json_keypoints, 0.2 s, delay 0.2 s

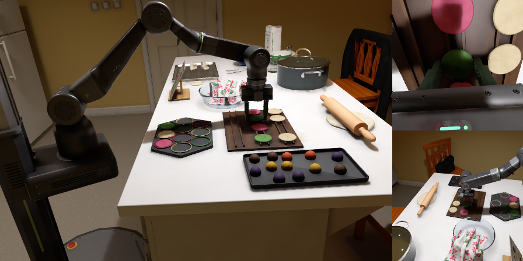R 694 -232 33, -1 0 -100, 89 -45 -1, 56. Base. Camera 55 -1146 503, 36 83 -42, 90 -42 -7
{"arm": {"points": [695.1, -232.5, 152.6, 660.2, -215.3, 32.9, 728.0, -249.2, 32.3]}, "base": [0.0, 0.0, 0.000]}

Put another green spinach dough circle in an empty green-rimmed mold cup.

{"arm": {"points": [637.9, -212.4, 196.6, 603.5, -195.3, 76.8, 671.1, -229.1, 76.4]}, "base": [-0.1, -0.1, 0.000]}
